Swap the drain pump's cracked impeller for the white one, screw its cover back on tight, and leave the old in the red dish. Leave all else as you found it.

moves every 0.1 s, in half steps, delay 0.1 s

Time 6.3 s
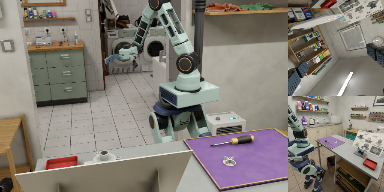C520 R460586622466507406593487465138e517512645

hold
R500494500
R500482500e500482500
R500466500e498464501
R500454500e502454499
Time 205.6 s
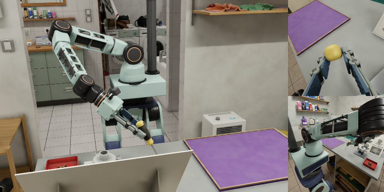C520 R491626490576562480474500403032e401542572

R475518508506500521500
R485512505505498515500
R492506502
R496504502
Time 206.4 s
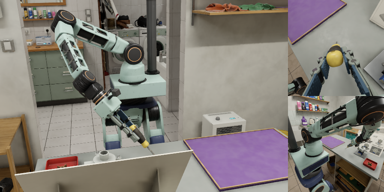C520 R486630492567572481473500404031e407531571

R500502500503498510500
R501502502504500512500
R503502501505500509500
hold
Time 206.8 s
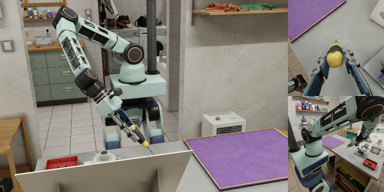C520 R486630492564575482473499404031e409528570

R502500499502498504500
R501492502499494507500
R500480500495490512500
R500456496488482515500
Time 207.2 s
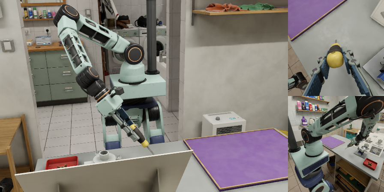C520 R486628492561577483476498403031e411526569

R497434495483472520500
R491414491480462526500
R491402487477456530500
R488402481478454531500
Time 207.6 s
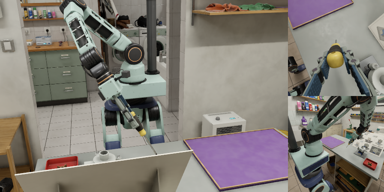C520 R484613490550585486501483402031e419514572

R485404474482454531500
R478408466485452532500
R473414455488450533500
R467422445491450531500
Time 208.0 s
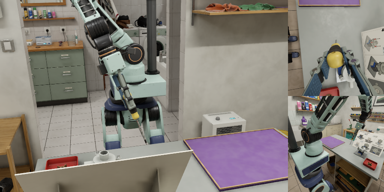C520 R480592484533594489541475412031e429505573

R462432434495448530500
R454452427497448529500
R451472422498448528500
R456500428502454526500
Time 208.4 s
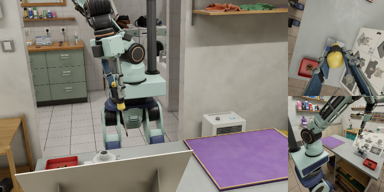C520 R471578470514599495576486436031e436508560

R466524441504460521500
R479532463503472514500
R487528484500484509500
R495516496500492504500
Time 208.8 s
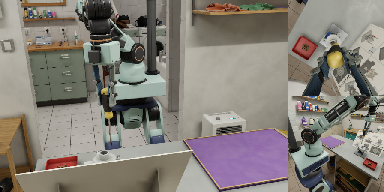C520 R465582459501600500591499458031e442517545

hold
hold
hold
R507504501
R517510503
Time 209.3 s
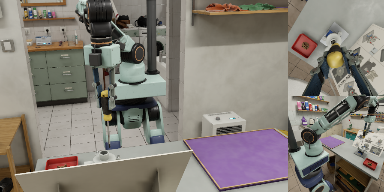C520 R465583459500600500592500460031e442518544

R530518505
R534524505
R523524506
R510520502
